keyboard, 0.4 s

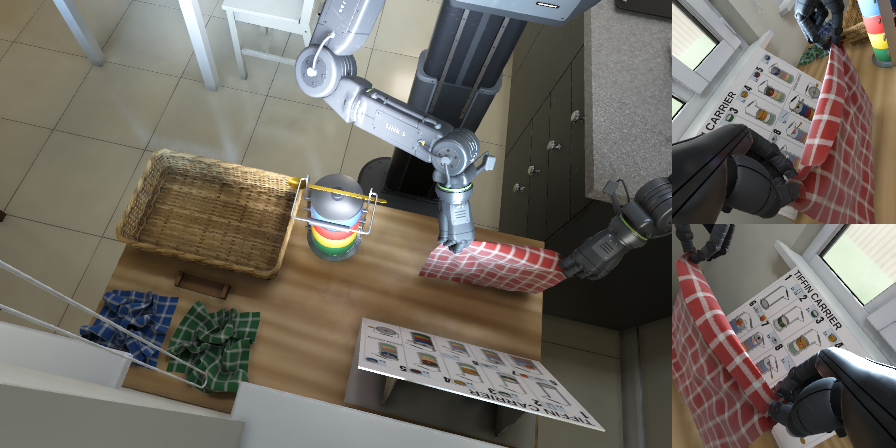R 269 826 352, 0 100 1, 22 1 -98, 0, tips 16 40 102, 20 50 106, 5 43 104, -8 36 47, -18 35 43. L 497 827 302, 0 100 0, 80 0 61, 0, tips 13 -36 103, 20 -47 105, 5 -45 105, -8 -36 47, -18 -35 43. Base. Camera 1069, 4 91 42, 100 -4 0

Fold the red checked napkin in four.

R> d5 r13 w25 L> d6 r13 w25
